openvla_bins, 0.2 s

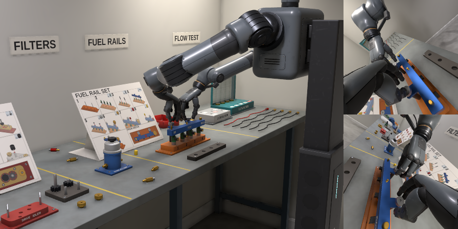R 79 10 1948, 0 98 21, -91 9 -39, 30, tips 15 23 123, 26 69 125, 6 70 125, -13 42 61. L 2 20 1854, -1 97 23, -64 17 -75, 18, tips 18 -35 120, 26 -70 125, 6 -70 125, -13 -40 67. Base. Camera 544, 0 -98 -21

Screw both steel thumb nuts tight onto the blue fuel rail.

128 129 129 129 77 117 73 129 130 128 128 126 128 128 126 128 128 127 132 128 129 128 126 75 117 119 128 124 128 128 130 128 128 130 128 128 128 128 128 128 128
